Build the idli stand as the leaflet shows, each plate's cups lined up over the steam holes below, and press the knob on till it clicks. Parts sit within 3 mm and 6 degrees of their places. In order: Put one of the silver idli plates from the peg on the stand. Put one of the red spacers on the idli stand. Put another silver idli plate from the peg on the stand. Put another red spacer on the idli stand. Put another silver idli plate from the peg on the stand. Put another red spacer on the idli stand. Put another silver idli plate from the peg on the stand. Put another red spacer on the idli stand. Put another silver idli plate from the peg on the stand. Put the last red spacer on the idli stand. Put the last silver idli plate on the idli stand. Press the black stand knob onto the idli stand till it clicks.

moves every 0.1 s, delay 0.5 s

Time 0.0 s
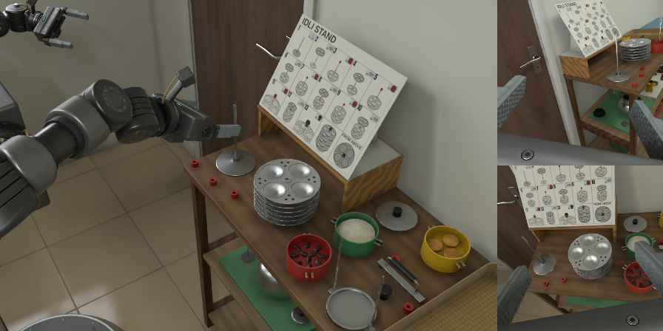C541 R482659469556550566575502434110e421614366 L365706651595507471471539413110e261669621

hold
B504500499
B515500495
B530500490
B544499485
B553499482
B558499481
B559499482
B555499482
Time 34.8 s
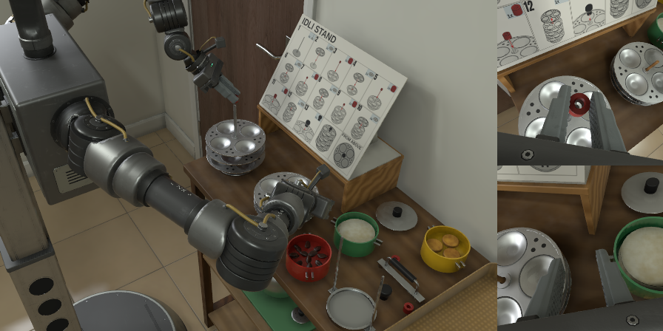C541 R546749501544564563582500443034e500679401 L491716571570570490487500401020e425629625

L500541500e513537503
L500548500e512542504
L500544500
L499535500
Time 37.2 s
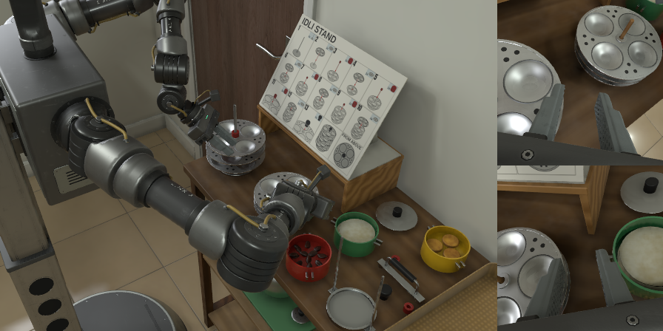C541 R546749501544564563582500443034e500680401 L491741540572568486480500402033e447651599

L527508487e501527496
L515504494e500514496
L506502499e501504499
hold
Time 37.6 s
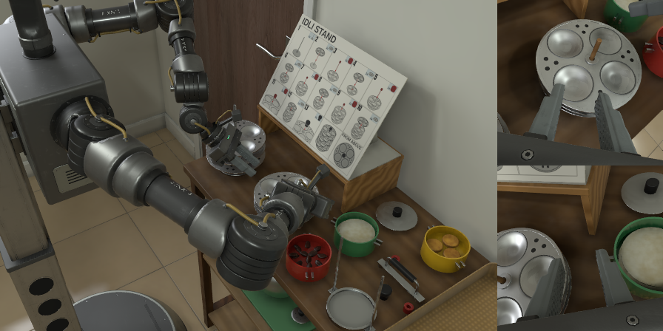C541 R546749501544564563582500443034e500679401 L508747526573566482477500403033e450666593

hold
L500499500
L503501500
L510506498
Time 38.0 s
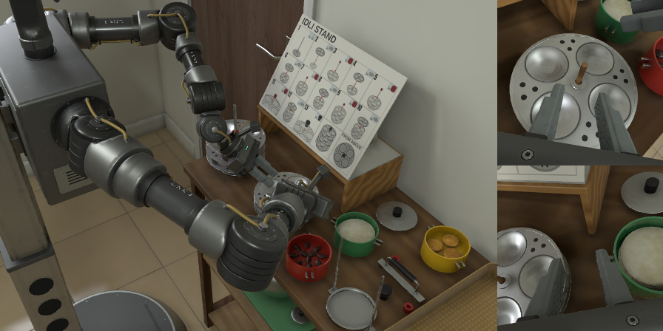C541 R546749501544564563582500443034e500679401 L516749522574565481475500403033e451672591

L517512496e500519495
L523516494e499528493
L522517495500500499500e498528493
L513513497e498520495
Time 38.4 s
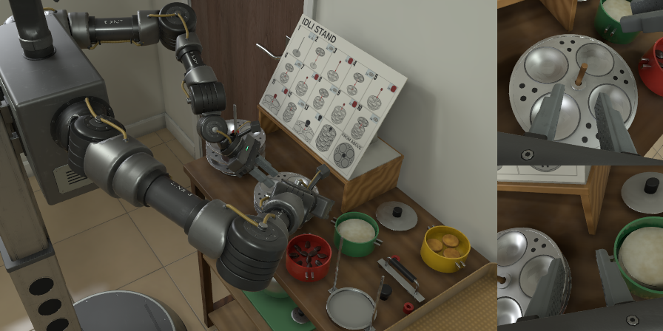C541 R546749501544564563582500443034e500680401 L516749522574565481475500403033e451673591

L503508500e498512500
L499503500e499505501
Le499502502
hold
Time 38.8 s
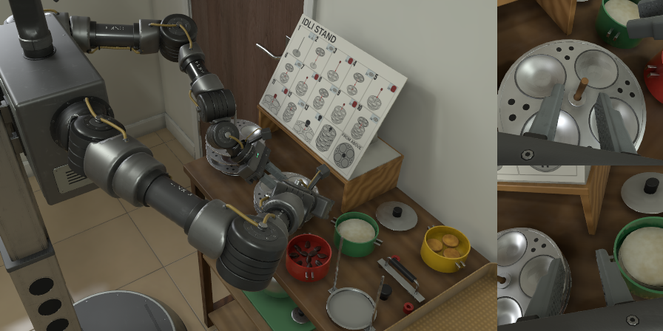C541 R546749501544564563582500443034e500679401 L525756520574564481475500403033e451682587

L500500501500500500466
hold
hold
hold
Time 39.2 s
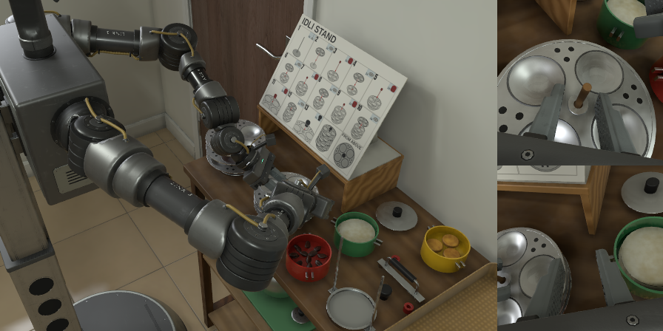C541 R546749501544564563582500443034e500680401 L526758520574564481475500403033e450686587

L500500500
hold
R503500498499500501496 L500496500
R510500493498501502500 L500486500
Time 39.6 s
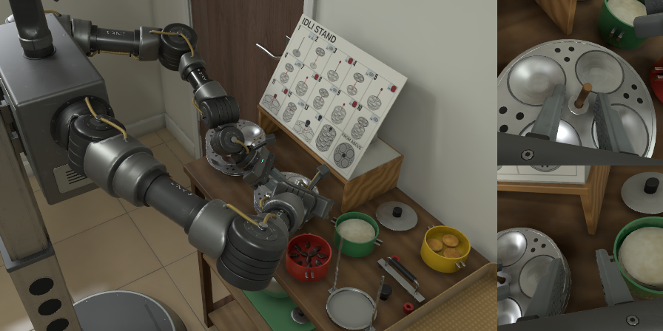C541 R546749501544564563582500443034e500679401 L526758520574564481475500403020e450686587

R520500488496502503500 L500472500
R532500481494504505500 L499458500
R540500476492505507500e509487510 L499449502
R543500473491505508500 L497446505500499500500
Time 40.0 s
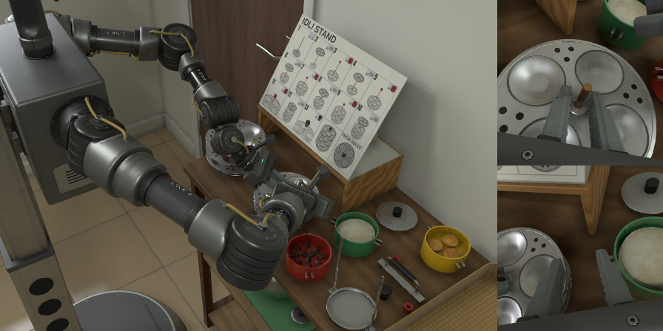C541 R546749501544564563582500443034e500679401 L526758520574564481475500403019e450686587

R544500472490505508500 L492450512500497500500
R543501472490505507500 L483459525500493500500
R544503473490505507500 L475466535500490500500e493472521
R543508474490506508500 L472470541500489500500e491471522
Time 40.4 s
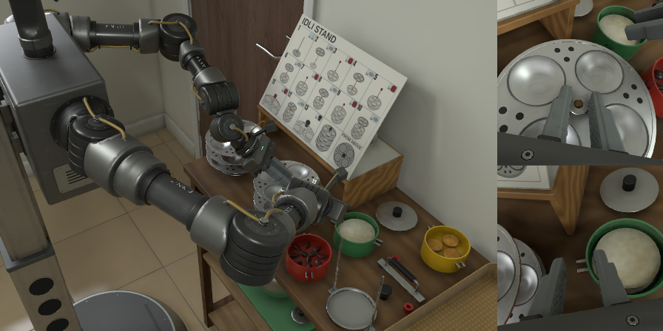C541 R559749493541572555579501439030e502676403 L526741520574564481475500403019e451676590

R538512477490506508500 L471473543500489501500
R527518483490505507500 L471478544500489501500e489470519
R517519490492504505500 L470484545500488500500e487457513
R507512496 L468490546500488500500e484448508
